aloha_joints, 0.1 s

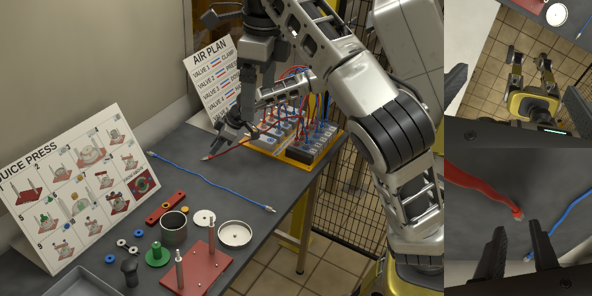R joints 81 43 -101 69 -99 42 16, 631 -275 59, 49 14 -86, -27 96 0, 27. L joints 162 22 -128 68 149 -115 36, 361 181 564, 0 0 -100, 0 -100 0, 110. Torso joints 467. Base. Camera 183 828 952, 28 -75 -60, -93 -36 0
[2.827, 0.391, -2.233, 1.180, 2.600, -2.007, 0.624, 1.00, 1.406, 0.750, -1.755, 1.209, -1.726, 0.732, 0.276, 0.24, 0.467, 0.000, 0.000, 0.000]

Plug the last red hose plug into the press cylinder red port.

[2.828, 0.391, -2.233, 1.181, 2.600, -2.007, 0.625, 1.00, 1.361, 0.704, -1.748, 1.128, -1.704, 0.701, 0.225, 0.24, 0.468, 0.000, 0.000, 0.000]
